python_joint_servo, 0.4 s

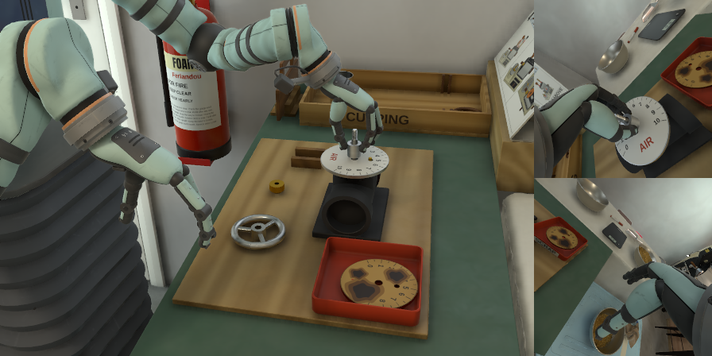R joints 31 32 -20 131 76 -139 97, 428 -178 236, 0 0 -100, 100 0 0, 81, tips 13 -10 103, 18 89 104, 3 90 105. L joints 30 32 -22 104 48 -102 73, 527 223 148, 2 0 -100, -99 -14 -2, 18, tips 13 -22 105, 18 -53 106, 4 -53 105. Torso joints 312. Base. Camera 742 -618 599, -35 79 -51, 92 38 -5
right.servo_j([0.536, 0.556, -0.350, 2.285, 1.331, -2.431, 1.686])
right.gripper.move(0.081)
right.move_thumb(0.013, -0.010, 0.103)
right.move_index(0.018, 0.089, 0.104)
right.move_middle(0.003, 0.090, 0.105)
left.servo_j([0.527, 0.551, -0.382, 1.816, 0.832, -1.780, 1.283])
left.gripper.move(0.018)
left.move_thumb(0.013, -0.022, 0.105)
left.move_index(0.018, -0.053, 0.106)
left.move_middle(0.004, -0.053, 0.105)
torso.move(0.312)
base.move(0.000, 0.000, 0.000)

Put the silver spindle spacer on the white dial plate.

left.servo_j([0.569, 0.530, -0.325, 1.925, 0.963, -2.016, 1.380])
left.gripper.move(0.037)
left.move_thumb(0.013, -0.012, 0.105)
left.move_index(0.018, -0.066, 0.106)
left.move_middle(0.004, -0.066, 0.105)
